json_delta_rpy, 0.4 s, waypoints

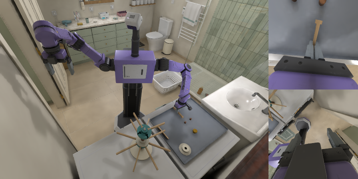R 431 -413 581, 0 0 -100, 0 -100 0, 94. L 307 404 39, 1 0 -100, 42 -91 1, 7. Base. Camera 1013 -67 1022, -71 6 -70, 4 100 4

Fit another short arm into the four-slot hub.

{"right": {"position": {"x": -0.1, "y": -0.1, "z": 0.0}}, "left": {"position": {"x": 23.3, "y": -51.9, "z": 152.0}, "rotation": {"roll": -2.7, "pitch": 6.3, "yaw": 19.2}, "grip": 0.00}}
